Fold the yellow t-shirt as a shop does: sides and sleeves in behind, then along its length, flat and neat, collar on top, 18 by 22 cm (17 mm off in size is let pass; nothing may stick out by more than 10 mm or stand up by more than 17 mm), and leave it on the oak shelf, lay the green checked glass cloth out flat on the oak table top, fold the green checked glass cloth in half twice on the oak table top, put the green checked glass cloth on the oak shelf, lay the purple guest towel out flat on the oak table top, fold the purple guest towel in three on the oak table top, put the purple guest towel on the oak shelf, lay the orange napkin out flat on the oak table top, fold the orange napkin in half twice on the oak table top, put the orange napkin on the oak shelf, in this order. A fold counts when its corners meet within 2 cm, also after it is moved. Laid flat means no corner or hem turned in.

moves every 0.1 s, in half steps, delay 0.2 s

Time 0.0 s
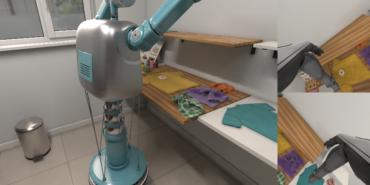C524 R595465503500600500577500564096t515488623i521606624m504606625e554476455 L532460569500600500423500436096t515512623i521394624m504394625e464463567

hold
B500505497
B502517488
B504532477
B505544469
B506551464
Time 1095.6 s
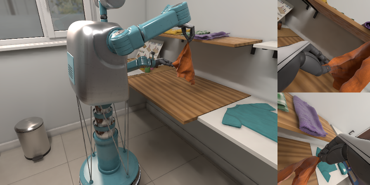C524 R578541545521598496596479483000t514546624i522550626m504547624e546501478 L556586562593526473472500404004t516465624i521448626m504443625e442598578

Lt500495500m500504500
Lt500494500m500505500
Lt500493499m500505500
Lt501490497i499507498m500502499
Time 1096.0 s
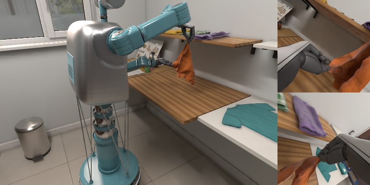C524 R578541545521598496596479483000t514546624i522550626m504547624e546501478 L556586562593526473472500404000t515463625i521449626m504448625e442598578

Lt503476490i498517493m500506496
Lt505463481i497526487m501511493
Lt506459477i496529484m501512492
hold
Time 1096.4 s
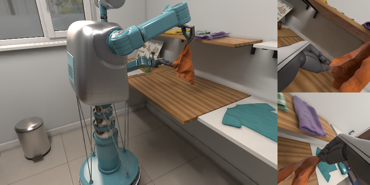C524 R578541545521598496596479483000t514546624i522550626m504547624e546501478 L556586562593526473472500404000t514461625i521449626m504450625e442598578

Lt507461478m502510494
Li496524486m501512493
Lt508463479
Li496522487
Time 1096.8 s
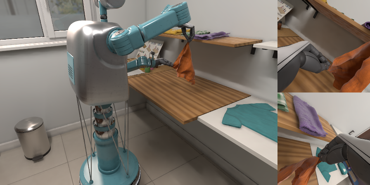C524 R578541545521598496596479483000t514546624i522550626m504547624e546501478 L556586562593526473472500404000t512458624i521455624m505450625e442598578

hold
hold
hold
hold
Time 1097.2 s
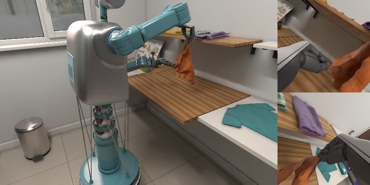C524 R578541545521598496596479483000t514546624i522550626m504547624e546501478 L556586562593526473472500404000t513458624i521455624m507450625e442598578

hold
hold
hold
hold
hold
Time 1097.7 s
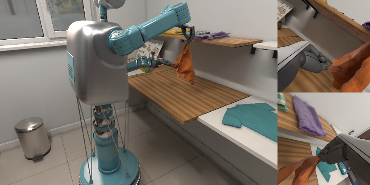C524 R578541545521598496596479483000t514546624i522550626m504547624e546501478 L556586562593526473472500404000t513458624i521455624m507450625e442598578

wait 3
L499498502501500503500
R498502499499498502500 L497494505501502505500e503492518
R495504497499494502500 L492488509504506509500
R493506496501490503500 L490482513505510515500
R491508495501488503500 L487478515508512518500
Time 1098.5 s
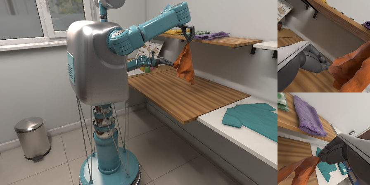C524 R578541545520598496597479484000t514546624i522550626m504547624e546501478 L555585562592529472471500404000t513458624i521455624m507450625e443598580

R491508492501486503500 L486474517509514521500
R491508492501486503500 L485474519509514524500
R490508494501486503500 L483474518510514522500
R490510494499486502500 L483474518509516521500
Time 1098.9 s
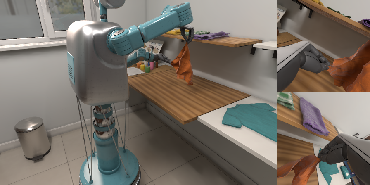C524 R576543544519598499598481493000t514546623i522550625m504547624e547502474 L552581565584543466462501407000t513458624i521455624m507450625e444594588

R487510495499486502500 L484474516510518519500
R487510495501486503500 L484474516511518518500
R485512494500486504500 L485476514513520514500e507462548
R483512493500486504500 L485476514514520512500
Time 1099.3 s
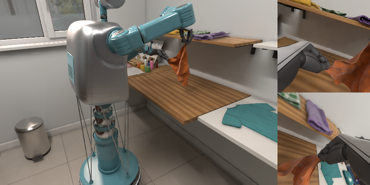C524 R574545543518598500598482503000t514546623i522549625m504547624e549503469 L548576569572557460451501413000t512458624i521455624m507450625e447587598

R482512494499486502500 L484478516514522512500
R482512494499486502500 L485476514512522511500
R482512494501486503500 L485476514513522510500
R483512493500486504500e503500479 L485478514515522511500
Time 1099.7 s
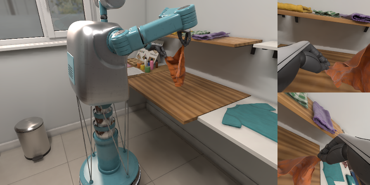C524 R570547541516599502598484513000t514546623i522549625m504547624e550504465 L544571572560567456438504421000t512458624i521455624m507450625e448579607

R482512492498488503500 L485478514514522512500
R481512493499488502500 L483476513512522511500
R482514494501486503500 L483478513512522511500
R481512496501486503500 L484478512516518512500
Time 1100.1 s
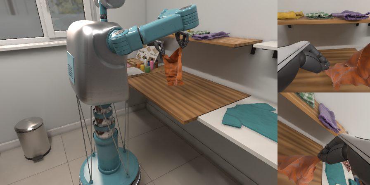C524 R566550540513599503596487523000t514546623i522549625m504547624e551505461 L540567575547576455426505433000t512458624i521455624m507450625e447571614

R480510495498486503500 L485478510519514511500m498513493
R478510494498484503500 L483478509521510512500
R477510496499484502500 L482478508523508513500
R478510494499484502500 L481478505524506514500
